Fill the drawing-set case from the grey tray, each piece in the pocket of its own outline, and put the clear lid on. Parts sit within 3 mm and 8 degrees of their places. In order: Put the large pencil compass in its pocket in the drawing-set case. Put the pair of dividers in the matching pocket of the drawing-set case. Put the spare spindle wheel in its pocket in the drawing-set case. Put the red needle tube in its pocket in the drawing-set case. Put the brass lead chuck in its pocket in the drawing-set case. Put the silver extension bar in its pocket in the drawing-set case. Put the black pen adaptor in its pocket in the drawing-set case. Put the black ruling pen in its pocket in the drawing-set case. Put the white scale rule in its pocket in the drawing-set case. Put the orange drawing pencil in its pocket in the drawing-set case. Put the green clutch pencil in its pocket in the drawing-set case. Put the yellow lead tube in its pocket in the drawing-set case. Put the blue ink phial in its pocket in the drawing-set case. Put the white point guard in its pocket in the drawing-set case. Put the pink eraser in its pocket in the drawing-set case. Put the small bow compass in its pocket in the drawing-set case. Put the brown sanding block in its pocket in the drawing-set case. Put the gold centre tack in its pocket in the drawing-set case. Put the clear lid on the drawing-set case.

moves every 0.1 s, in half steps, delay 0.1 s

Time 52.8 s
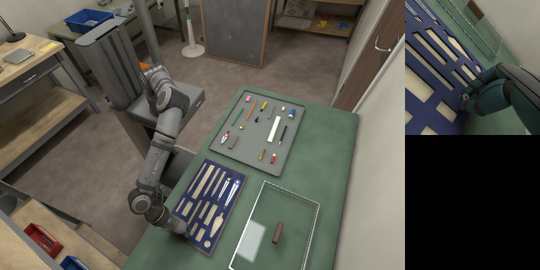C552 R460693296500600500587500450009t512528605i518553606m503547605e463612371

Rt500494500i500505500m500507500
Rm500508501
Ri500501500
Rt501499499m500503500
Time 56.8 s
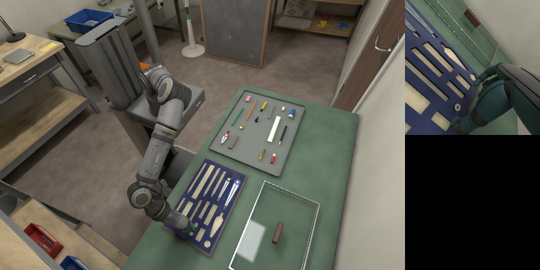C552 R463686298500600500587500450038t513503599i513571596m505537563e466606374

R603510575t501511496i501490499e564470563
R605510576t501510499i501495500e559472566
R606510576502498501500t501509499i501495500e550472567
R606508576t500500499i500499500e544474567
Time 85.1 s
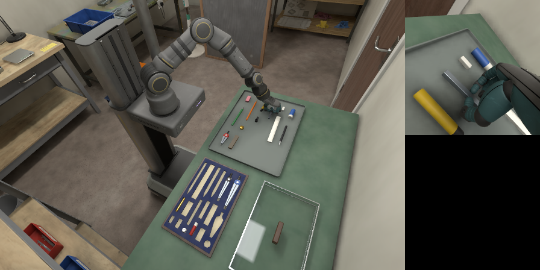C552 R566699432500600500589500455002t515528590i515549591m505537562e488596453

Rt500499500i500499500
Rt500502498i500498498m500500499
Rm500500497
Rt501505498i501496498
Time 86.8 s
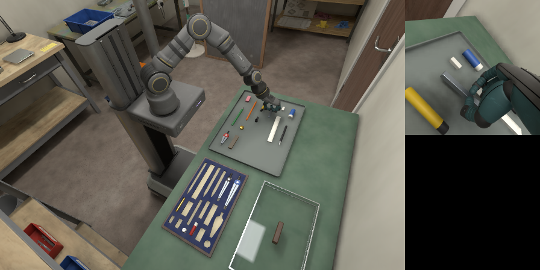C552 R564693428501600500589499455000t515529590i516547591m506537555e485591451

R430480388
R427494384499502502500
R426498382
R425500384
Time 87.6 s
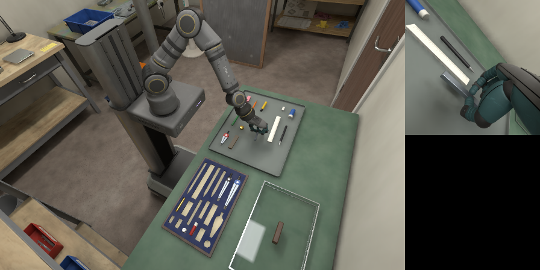C552 R540689391501600500588499453000t515529590i516547591m506537555e481580434

R418500390
R416498391e491498435
R416498391500502500500e494504439
R413498392e496508441
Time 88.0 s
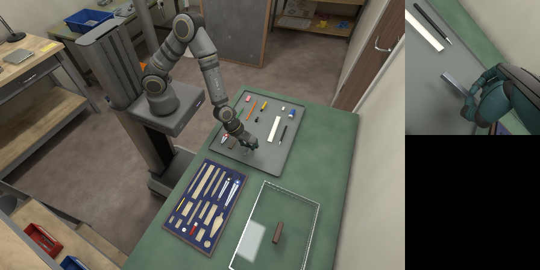C552 R526689372501600500588499452000t515529590i516547591m506537555e479579423

R413500394
R410500395500502500500
R409500397
R407500399500504500500
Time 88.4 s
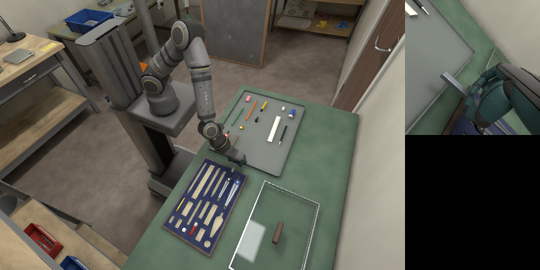C552 R512689354501600500587499451000t515529590i516547591m506537555e479581412

R406500400e494528434
R406498400
R405498402499502502500
R404498402
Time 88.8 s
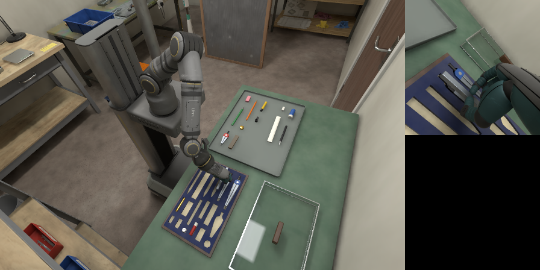C552 R496689337501600500586499450000t515529590i516547591m506537555e477585400

R403502404500502500500
R406510407500502500500
R414520414
R433528433
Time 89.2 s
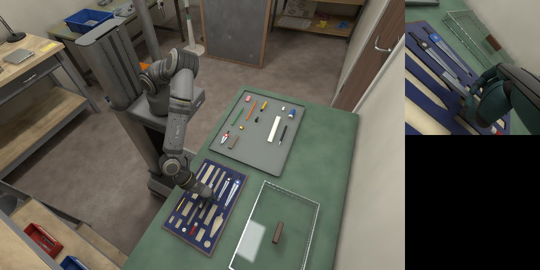C552 R481689322500600500586500449000t515529590i516547591m506537555e473592388

R453532453
R475524476
R491514490
hold
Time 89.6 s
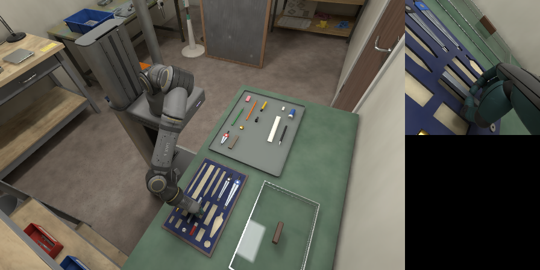C552 R470694311500600500586500449000t515529590i516547591m506537555e469599379

R502500501500502500500
hold
R500498500
hold
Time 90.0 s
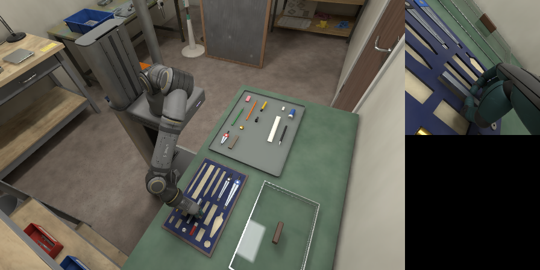C552 R469695311500600500586500448000t515529590i516547591m506537555e469600379

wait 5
R501500503
hold
hold
hold
hold
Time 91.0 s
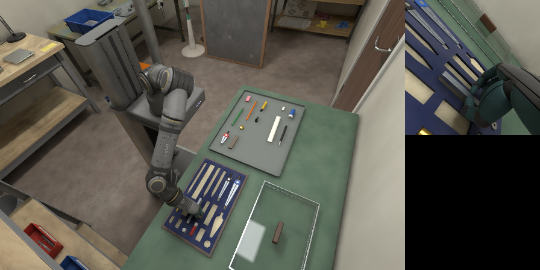C552 R469695311500600500585500448000t515529590i516547591m506537555e469600379

R499502497503502499500
R499506497503502497500
R499508497t501503499m500500499
R500508500
R500506500
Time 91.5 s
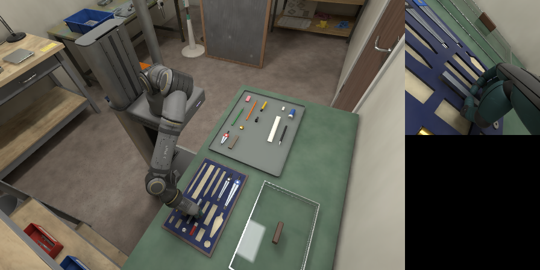C552 R469696311502600501585499447000t515529590i516547591m506537555e468601378

R500506500t501502500i500497499
R500504500t500501500i500499500
Rt500499500i500501500
Ri500502500
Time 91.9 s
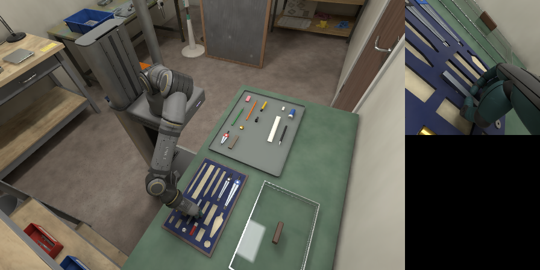C552 R469697311502600501585499447001t515528590i516547592m506537554e468601377

Rt500498500i500503500
Rt499496500i499506500m500500504
Rt499497500m500500505
Ri499504500m500499506
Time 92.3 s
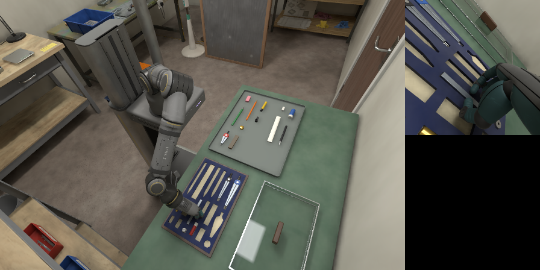C552 R469697311502600501585499447006t515526590i515551592m506537556e468601377

Rm500500504
Rm500500503
hold
hold
R502490501499500502500e510498508
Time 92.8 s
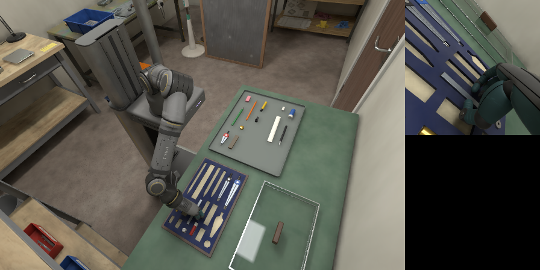C552 R469697311502600501585499447008t514525590i515554592m506536562e468601377

R503478503499500504500
R509466512
R518460526t500498500i500502500
R537464551
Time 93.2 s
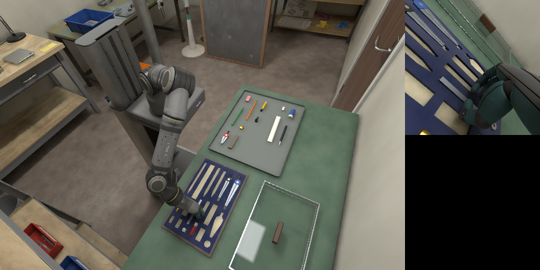C552 R470693312500600501585500447008t514525590i515554592m506536562e470600379

R555476577
R570488600
R577496611500498500500
R580498616
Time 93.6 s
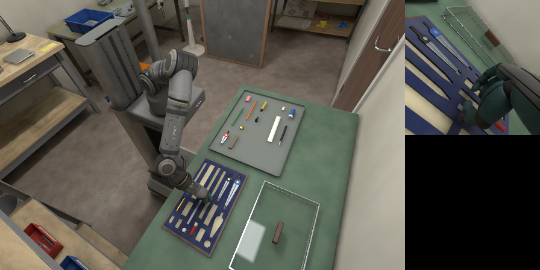C552 R479689325500600500585500447011t514523590i515556592m506537562e473591389

R580500616e515454582
R580500614e511460581
R580500614502498501500e506464579
R578500613e499466574
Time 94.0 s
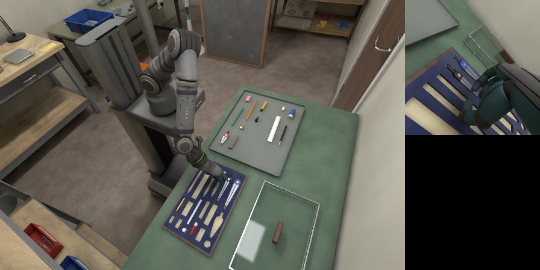C552 R493689344500600500585500448011t514523590i515556592m506537562e476582403

R578500615e497470573
R578500613500498500500e497476573
R580500614e497482573
R580500614500498500500e498486571
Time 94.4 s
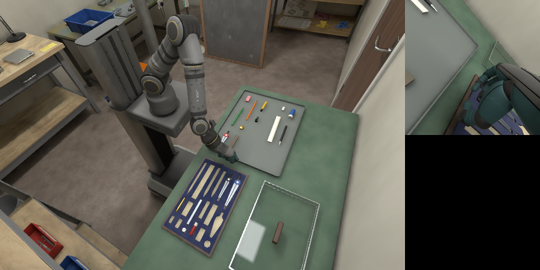C552 R506689364500600500586500448011t514523590i515556592m506537562e476577415

R580500614e500492572
R580500616502498501500e501498573
R580500614
R580498614500498500500
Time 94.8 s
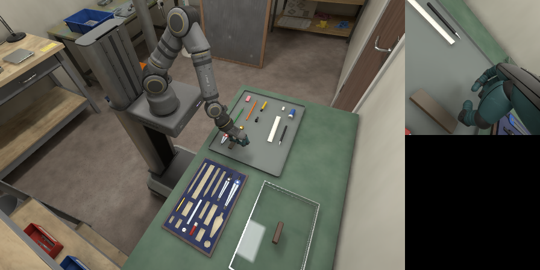C552 R520689384500600500586501449011t514523590i515556592m506537562e475576428

R578498613
R578500615500498500500
R578502613
R578510609
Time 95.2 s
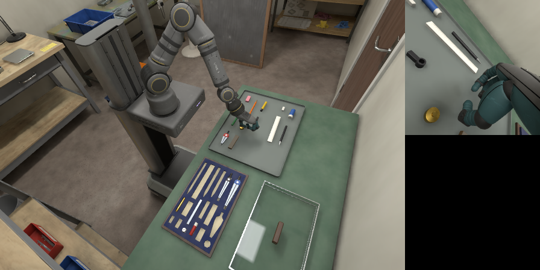C552 R533689403499600500587501450011t514523590i515556592m506537562e476577441

R572518600501498498500
R554530579
R538534554
R518526528
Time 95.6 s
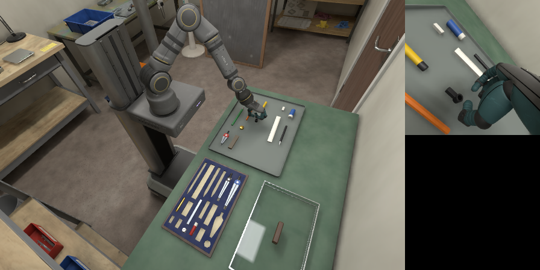C552 R545693420500600500587500451011t514523590i515556592m506537562e478583452

hold
hold
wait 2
R501500498
hold
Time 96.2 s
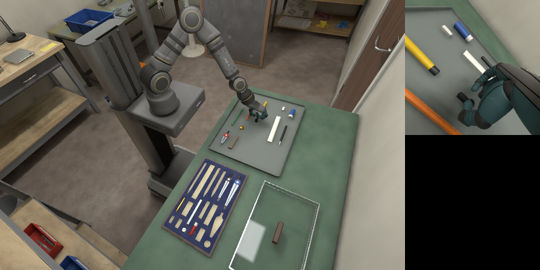C552 R547695422500600500587500451011t514523590i515556592m506537562e479587455

R500504494
R501506492
R501512492
R499516496
R499518497
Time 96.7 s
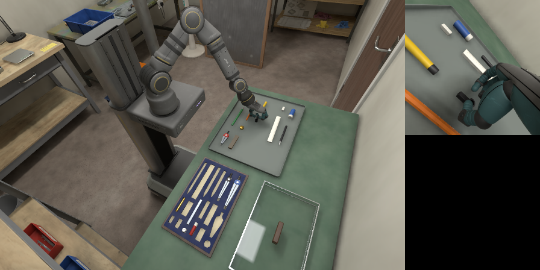C552 R547696422500600500587500451011t514523590i515556592m506537562e480588455

R498514499
R501508498
hold
hold
